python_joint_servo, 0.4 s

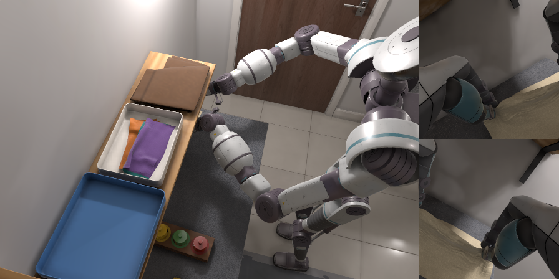R joints 51 52 -71 93 7 -40 77, 755 -291 86, 32 5 -95, 95 -4 31, 0, tips 21 44 153, 30 59 154, 8 58 153. L joints 37 6 -47 82 -13 -57 52, 766 -115 90, 32 -8 -94, -94 5 -33, 0, tips 19 -47 154, 30 -62 155, 6 -64 154. Torso joints 569. Base. Camera 420 898 1522, 10 -57 -82, -97 -23 4
right.servo_j([0.893, 0.907, -1.244, 1.626, 0.114, -0.699, 1.347])
right.gripper.move(0.000)
right.move_thumb(0.021, 0.044, 0.153)
right.move_index(0.030, 0.059, 0.154)
right.move_middle(0.008, 0.058, 0.153)
left.servo_j([0.647, 0.098, -0.816, 1.431, -0.227, -0.998, 0.908])
left.gripper.move(0.000)
left.move_thumb(0.019, -0.047, 0.154)
left.move_index(0.030, -0.062, 0.155)
left.move_middle(0.006, -0.064, 0.154)
torso.move(0.569)
base.move(0.000, 0.000, 0.000)

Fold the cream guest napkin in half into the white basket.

right.servo_j([0.832, 0.942, -1.179, 1.706, -0.032, -0.702, 1.428])
right.move_thumb(0.024, 0.073, 0.141)
right.move_index(0.029, 0.041, 0.145)
right.move_middle(0.007, 0.051, 0.149)
left.servo_j([0.618, 0.117, -0.827, 1.519, -0.331, -1.004, 0.961])
left.move_thumb(0.026, -0.082, 0.139)
left.move_index(0.028, -0.040, 0.144)
left.move_middle(0.007, -0.055, 0.150)
